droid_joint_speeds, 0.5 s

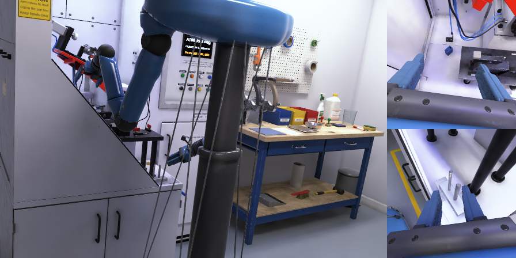R joints 25 -7 76 63 -66 64, 450 -185 833, 55 64 -53, 82 -52 23, 38. L joints 8 17 135 4 -105 163, 564 269 1246, 74 3 -67, -12 -98 -18, 94. Torso joints 803. Base. Camera -1128 1011 1457, 74 -63 -21, -63 -77 11

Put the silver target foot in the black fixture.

[-0.23, -0.02, -0.10, 0.03, 0.54, 0.71, 0.60, 0.00, 0.00, 0.00, 0.00, 0.00, 0.00, 0.00, 0.000, 0.000, 0.000, 0.000]
